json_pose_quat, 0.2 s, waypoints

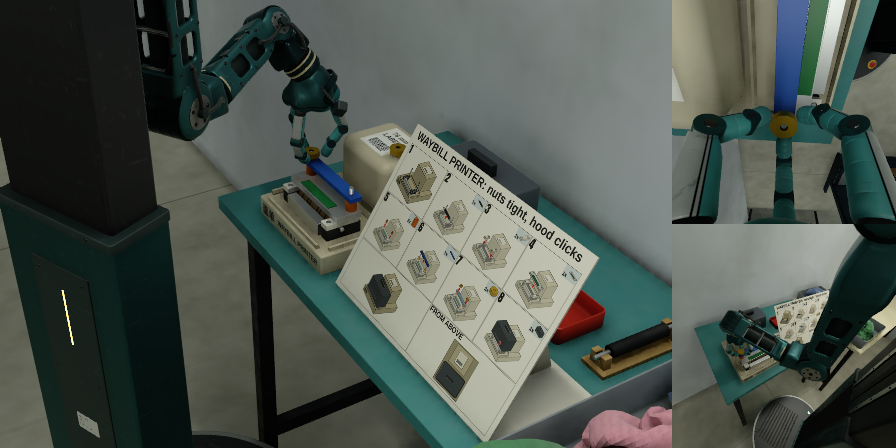R 381 -19 133, 0 0 -100, -64 77 0, 31, tips 0 -24 152, 21 12 152, -20 11 152. Base. Camera -843 -955 994, 68 49 -55, 59 -81 0
{"arm": {"position": [0.381, -0.019, 0.133], "rotation": [0.000, -0.342, 0.940, 0.001], "gripper": 0.031, "thumb": [0.000, -0.024, 0.152], "index": [0.021, 0.012, 0.152], "middle": [-0.020, 0.011, 0.152]}, "base": [0.000, 0.000, 0.000]}

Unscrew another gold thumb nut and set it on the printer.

{"arm": {"position": [0.381, -0.018, 0.133], "rotation": [0.000, -0.118, 0.993, 0.002], "thumb": [0.000, -0.023, 0.152], "index": [0.019, 0.011, 0.152], "middle": [-0.019, 0.011, 0.152]}}
